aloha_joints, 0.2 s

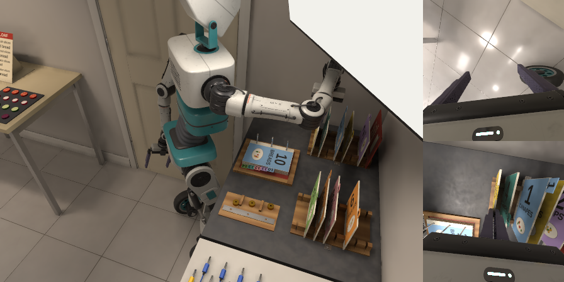R joints 84 35 -77 80 -95 99 -6, 537 -209 969, -2 1 -100, 77 -64 -2, 4. L joints -24 20 -50 32 36 -16 -71, -181 327 393, -34 0 -94, 94 3 -34, 128. Torso joints 386. Base. Camera -289 -1131 1860, 23 71 -67, 95 -33 -2
[-0.421, 0.354, -0.867, 0.552, 0.629, -0.286, -1.247, 1.00, 1.467, 0.612, -1.351, 1.395, -1.660, 1.719, -0.112, 0.03, 0.386, 0.000, 0.000, 0.000]

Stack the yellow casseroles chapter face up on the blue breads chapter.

[-0.420, 0.353, -0.868, 0.551, 0.629, -0.286, -1.247, 1.00, 1.469, 0.612, -1.350, 1.395, -1.658, 1.722, -0.112, 0.00, 0.386, 0.000, 0.000, 0.000]
